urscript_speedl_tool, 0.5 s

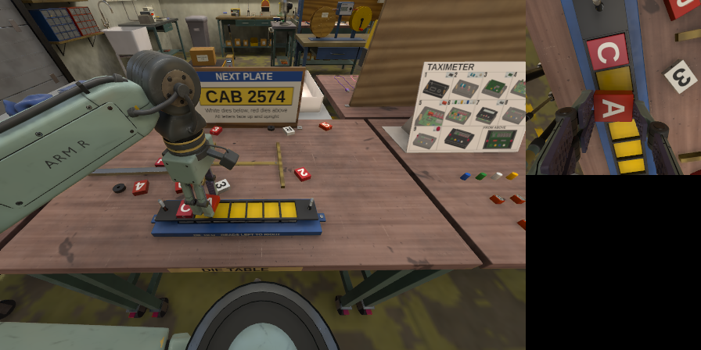R -125 328 252, 1 100 -1, 19 1 98, 45. Base. Head 0 45. Camera 421, 0 71 71, 100 0 0

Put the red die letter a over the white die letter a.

speedl(in_tool([0.032, 0.001, 0.012, 0.00, 0.01, -0.28]), a=5)
rq_move(180)
set_base([0.000, 0.000, 0.000])
set_head([0.00, 0.00])
